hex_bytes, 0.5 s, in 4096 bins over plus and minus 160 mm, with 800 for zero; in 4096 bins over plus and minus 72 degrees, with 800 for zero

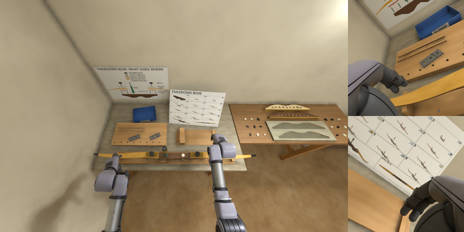R 267 822 292, 0 100 0, 13 0 99, 50, tips 15 14 125, 23 79 125, 5 80 125, -11 40 66, -27 38 59. L -323 803 149, 0 100 0, 38 0 -92, 96, tips 15 12 123, 26 -106 124, 5 -106 125, -11 -40 66, -27 -37 59. Base. Head 0 58. Camera 968, 0 85 53, 100 0 0

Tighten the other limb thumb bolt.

8C17D87F07FF7F95FB8D280182C7FE7FA7EB8008007DD8018038098028017F37FFA1176181B8008039F83DE80070B8137E88AB80C8008AF800800800800800800800804800800800800
